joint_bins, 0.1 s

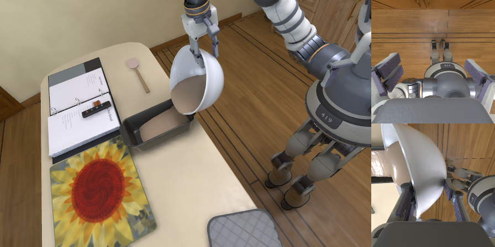R joints 162 16 27 47 -27 -115 98, 405 -270 253, -13 -1 -99, -99 1 13, 45. L joints 170 22 74 80 -30 -111 62, 265 96 291, 0 0 -100, 0 -100 0, 120. Torso joints 422. Camera 660 226 656, -16 -58 -80, -89 43 -13

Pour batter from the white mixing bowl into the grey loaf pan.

128 128 128 128 128 128 128 95 128 128 128 128 128 128 128 255 128
